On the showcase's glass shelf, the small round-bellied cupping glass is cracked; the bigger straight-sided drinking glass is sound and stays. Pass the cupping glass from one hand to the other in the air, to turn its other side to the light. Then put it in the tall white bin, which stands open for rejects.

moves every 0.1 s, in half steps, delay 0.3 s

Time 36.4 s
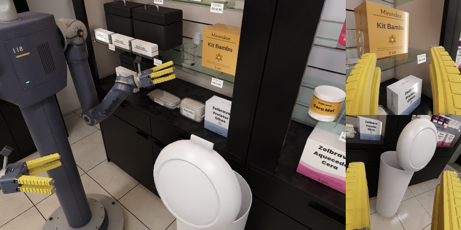C534 R403649392596507526526485405110e261658389 L497610510595472511508488401083e386688534

L498480534495464516500e558478448
L492484536495462516500e562478462
L487488539493462518500e562478470
L482490540493462518500e558476470
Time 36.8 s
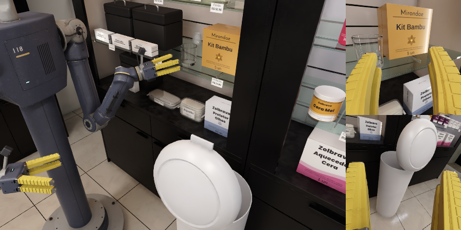C534 R403649392596507526526485405110e261658389 L499605516592484536534488407081e394684515

L479492543495462516500e543474461
L475494540495462514500e538476465
L472494540495462514500e540478473
L468492541497462512500e536478474
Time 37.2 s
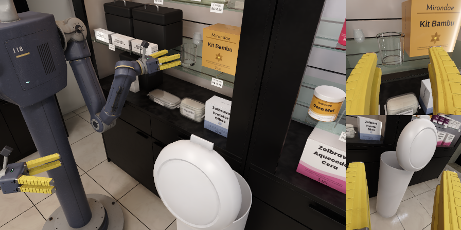C534 R403649392596507526526485405110e261658389 L496602524581496559559491420081e407679508

L462490540497462510500
L460492537497460510500
L459492532499462508500
L462490525500466507500
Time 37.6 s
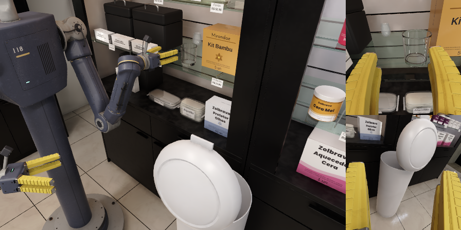C534 R403649392596507526526485405110e261658389 L489601533562504578578495438081e414675502

L468492521499472506500
L478494514500480503500
L488496507500488503500
hold
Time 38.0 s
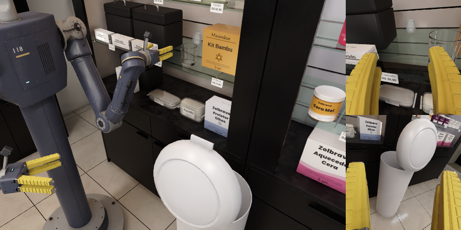C534 R403649392596507526526485405110e261658389 L481599540538508592592499462081e419670496

L500500500500498500500
L500500500
hold
L501498504500502500496
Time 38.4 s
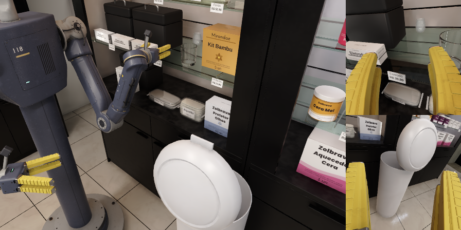C534 R403649392596507526526485405110e261658389 L479598540533509594594501467081e420669495

L505496514
L510492530499504498486
L517486547499508498500
L521480566499512498474
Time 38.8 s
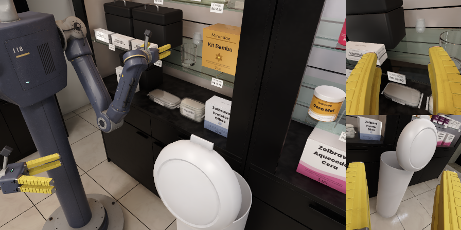C534 R403649392596507526526485405110e261658389 L479598541534508594594500466081e420669495

L527476582499514498500e550498555
L531476586498512497485e556492556
L536480583494508499500e557484545
L543488575490502500500
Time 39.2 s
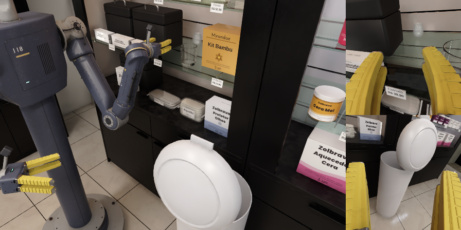C534 R403649392596507526526485405110e261658389 L483595552539509592592499461057e425669500

L548496569485496503500
L552502564482492506500
L555506559479490505500
L557508558478488507504
